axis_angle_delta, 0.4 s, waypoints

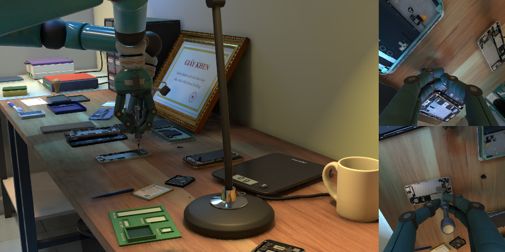R 501 -79 76, 1 0 -100, 98 -18 1, 3, tips 0 -10 145, 12 10 146, -12 12 146. L 549 66 34, -28 -12 -95, -70 -65 29, 0, tips 0 6 145, 12 -4 146, -12 -3 146. Base. Camera 71 -1256 391, 43 87 -25, 90 -45 -2

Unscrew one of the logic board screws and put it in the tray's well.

right position: 0.3 0.1 0.0; rotation: 0.01 0.00 -1.00 49.0; gripper: 0.0; thumb: 0.0 2.1 -1.2; index: 0.0 -1.3 -0.6; middle: 0.0 -2.0 -1.0
left position: 0.0 0.0 0.0; thumb: 0.0 -0.2 -0.1; index: 0.0 0.2 -0.1; middle: 0.0 0.2 0.0
base: 0.0 0.0 0.0
